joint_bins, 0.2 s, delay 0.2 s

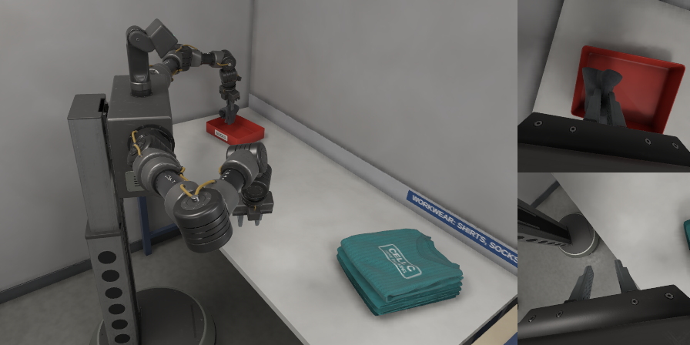R joints 130 76 -115 142 -72 24 73, 330 -341 271, 1 34 -94, 100 -5 0, 39. L joints 97 73 -108 65 -71 -9 -67, 468 750 152, 13 28 -95, 52 -83 -18, 12. Torso joints 791. Base. Camera 99 -1268 1046, 22 82 -53, 97 -23 6

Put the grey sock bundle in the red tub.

128 128 128 128 128 128 128 91 115 122 126 126 138 123 134 15 128 128 128 128
